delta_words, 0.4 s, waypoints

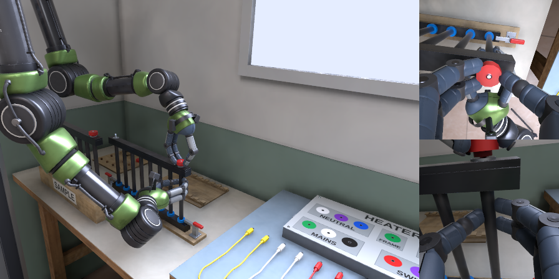R -77 444 834, 57 0 82, 82 0 -57, 8, tips 0 -12 145, 12 13 145, -12 12 145. L -74 368 838, 0 100 0, 78 0 -62, 17, tips 0 19 144, 12 -15 145, -12 -14 145. Base. Camera 619, 1 34 94, 100 -3 0

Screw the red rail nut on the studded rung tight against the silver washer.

R down 1 tipaway 0 close 8t500522489i500482491m500481491 L down 1 cw 46 close 15t500479491i500518493m500517493 B500500500
